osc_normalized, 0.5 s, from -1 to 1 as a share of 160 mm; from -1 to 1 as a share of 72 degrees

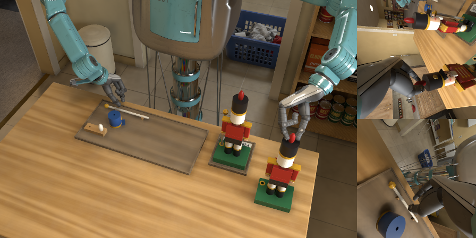R 364 -121 955, 16 42 -89, -98 -2 -19, 7, tips 15 31 124, 15 63 126, 7 43 74. L 506 506 1193, 65 22 -73, -32 95 0, 4, tips 15 -32 124, 16 -59 125, 7 -44 64. Base. Camera 1231 488 1972, -62 -27 -73, -39 92 -1

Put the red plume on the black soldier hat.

[0.001, 0.020, -0.062, 0.000, 0.000, 0.000, 0.86, 0.000, 0.000, 0.000, 0.000, 0.000, 0.000, 0.000, 0.000, 0.000, 0.000, 0.000, -0.015, 0.000, 0.000, 0.000, 1.00, 0.000, 0.000, 0.000, 0.000, 0.000, 0.000, 0.000, 0.000, 0.000, 0.000, 0.000, 0.000]
